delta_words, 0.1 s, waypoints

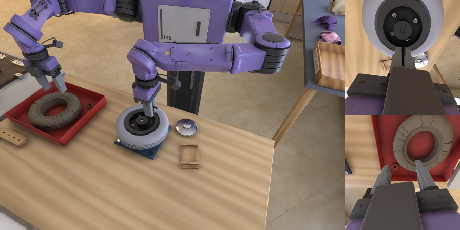R -429 466 563, 0 100 0, -98 0 21, 56. L -69 485 467, 0 100 0, 37 0 93, 8. Base. Camera 637, 1 73 68, 100 -2 0

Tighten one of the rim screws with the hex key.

R right 0 ccw 1 L left 1 down 3 near 1 cw 1 close 8 B500500500
